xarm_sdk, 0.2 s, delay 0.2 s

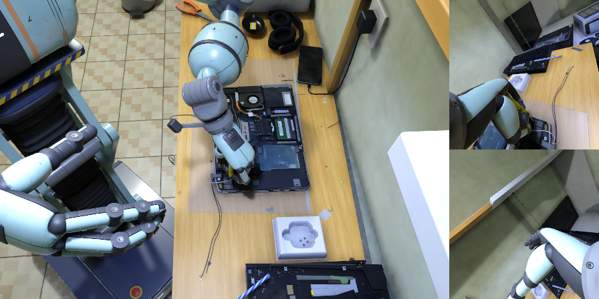R 505 -37 492, 7 94 -32, 99 -10 -8, 96, tips 15 -12 123, 21 106 124, 4 106 125, -13 107 122. L 448 220 75, 0 0 -100, -100 3 0, 1, tips 18 -34 106, 19 -56 108, 7 -45 63, -10 -43 56. Camera 707 -103 814, -36 41 -84, 74 67 1
right.set_servo_cartesian([505.1, -37.0, 492.3, -165.9, -70.7, 70.8])
right.set_gripper_position(850)
right.move_thumb(14.9, -12.0, 123.1)
right.move_index(21.1, 105.6, 124.2)
right.move_middle(3.9, 106.3, 125.3)
right.move_ring(-12.5, 106.7, 121.6)
left.set_servo_cartesian([447.7, 220.2, 75.3, 179.9, -0.1, -91.6])
left.set_gripper_position(8)
left.move_thumb(17.9, -34.5, 106.0)
left.move_index(18.6, -55.7, 107.7)
left.move_middle(6.7, -45.1, 62.6)
left.move_ring(-10.2, -42.8, 55.6)

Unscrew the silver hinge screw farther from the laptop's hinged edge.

right.set_servo_cartesian([506.1, -36.9, 491.8, -165.9, -70.7, 70.9])
left.set_servo_cartesian([446.0, 224.6, 72.6, 180.5, -0.7, -56.8])
left.set_gripper_position(0)
left.move_thumb(18.5, -40.5, 103.8)
left.move_index(19.6, -50.4, 105.0)
left.move_middle(6.8, -45.2, 62.7)
left.move_ring(-10.2, -42.4, 55.8)
